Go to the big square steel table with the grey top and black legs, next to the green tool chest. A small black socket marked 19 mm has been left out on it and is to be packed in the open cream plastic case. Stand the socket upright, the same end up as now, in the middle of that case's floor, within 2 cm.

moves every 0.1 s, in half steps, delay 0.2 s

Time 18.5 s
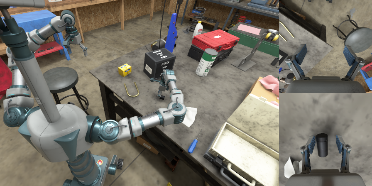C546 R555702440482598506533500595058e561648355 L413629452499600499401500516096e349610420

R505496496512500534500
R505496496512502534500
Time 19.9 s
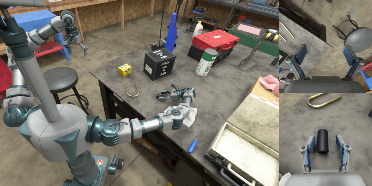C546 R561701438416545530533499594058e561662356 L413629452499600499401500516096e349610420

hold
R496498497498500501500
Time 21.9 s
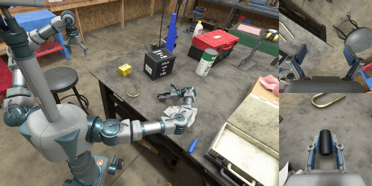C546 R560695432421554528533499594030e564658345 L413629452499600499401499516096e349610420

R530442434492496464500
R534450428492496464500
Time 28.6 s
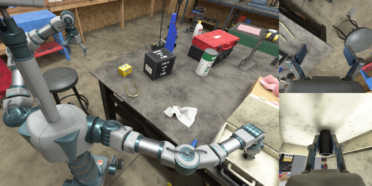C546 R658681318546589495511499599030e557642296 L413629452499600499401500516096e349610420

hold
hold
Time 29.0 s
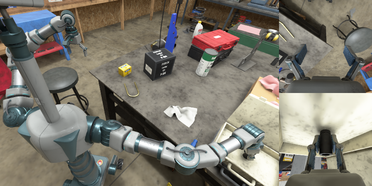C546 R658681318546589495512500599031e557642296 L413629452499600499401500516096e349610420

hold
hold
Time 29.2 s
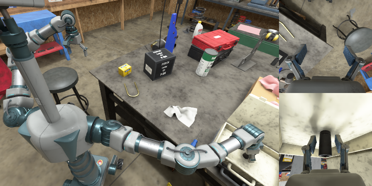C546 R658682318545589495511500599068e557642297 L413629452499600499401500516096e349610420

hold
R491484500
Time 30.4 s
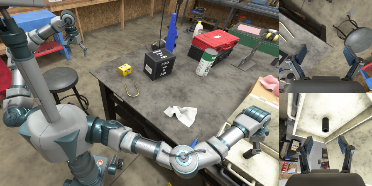C546 R643649320545589495511500599070e550629291 L413629452499600499401500516096e349610420

R490478498
hold
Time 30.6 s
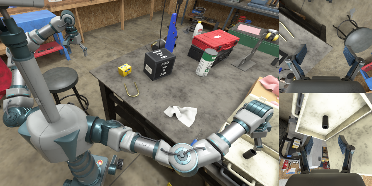C546 R641644320545589495511500599070e549627291 L413629452499600499401500516096e349610420

hold
hold
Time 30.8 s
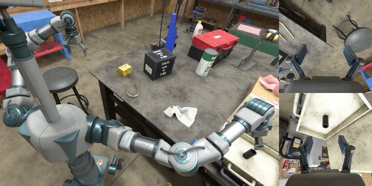C546 R641644320545589495511500599070e550626291 L413629452499600499401500516096e349610420

hold
hold
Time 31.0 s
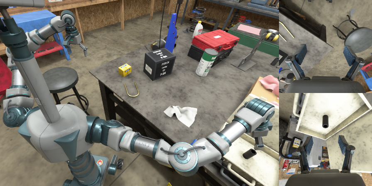C546 R641644320545589495511500599070e550626291 L413629452499600499401500516096e349610420

hold
hold
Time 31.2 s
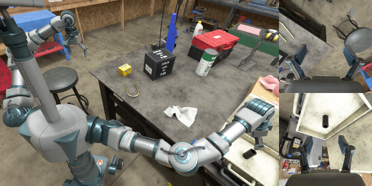C546 R641644320545589495511500599070e550626291 L413629452499600499401500516096e349610420

hold
hold
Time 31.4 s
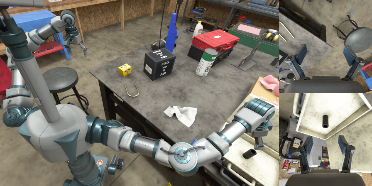C546 R641644320545589495511500599070e550626291 L413629452499600499401500516096e349610420

hold
hold
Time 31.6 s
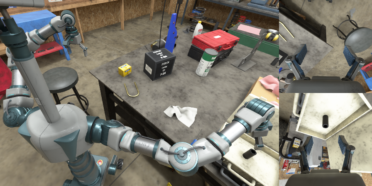C546 R641644320545589495511500599070e550626291 L413629452499600499401500516096e349610420

done
